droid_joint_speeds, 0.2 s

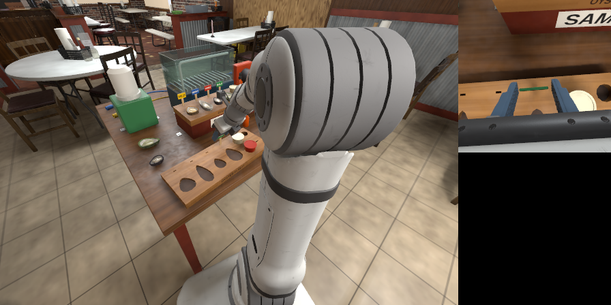R joints 19 1 121 32 38 -60, 524 -87 77, 48 17 -86, 32 -95 -1, 50. Torso joints 261. Base. Camera -1 115 498, 67 -31 -68, -42 -91 0

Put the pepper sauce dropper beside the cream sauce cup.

[0.00, -0.03, -0.04, -0.05, 0.06, 0.06, 0.54, 0.000, 0.000, 0.000, 0.00]
